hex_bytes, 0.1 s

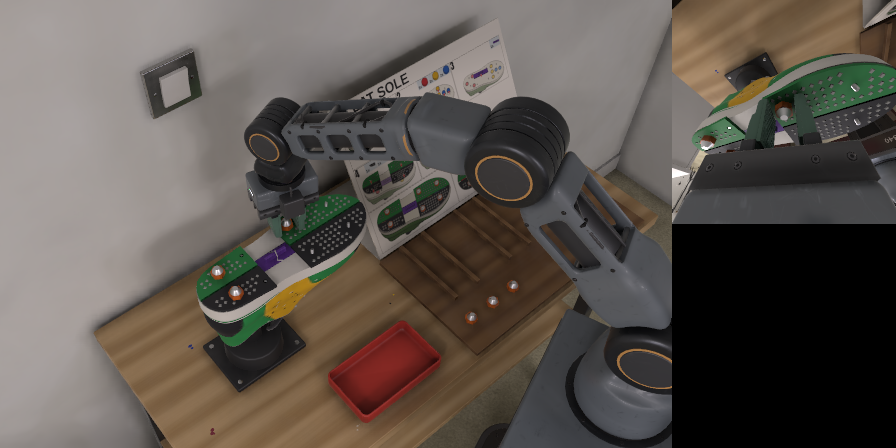R -87 892 753, 0 100 0, 91 0 41, 27. Camera 1118, -1 77 64, 100 1 0

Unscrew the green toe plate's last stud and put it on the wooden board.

800800800800800836A6D
